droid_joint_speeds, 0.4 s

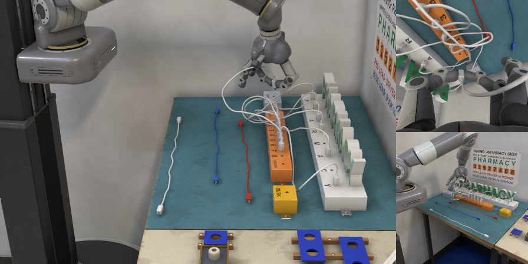R joints 31 64 64 100 137 -55 93, 624 197 943, 6 27 -96, -90 44 7, 6, tips 0 -18 157, 30 96 176, 0 12 160, -30 100 174. Torso joints 837. Base. Camera 752 -1593 1660, -18 88 -44, 98 19 -3

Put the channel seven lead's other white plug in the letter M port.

[0.28, -0.31, -0.10, 0.21, 0.15, 0.02, 0.46, 1.00, 0.000, 0.000, 0.000, 0.000, -0.002, 0.002, 0.000, 0.000, 0.000, 0.000, -0.007, 0.002, 0.001, 0.000, 0.000, 0.000]
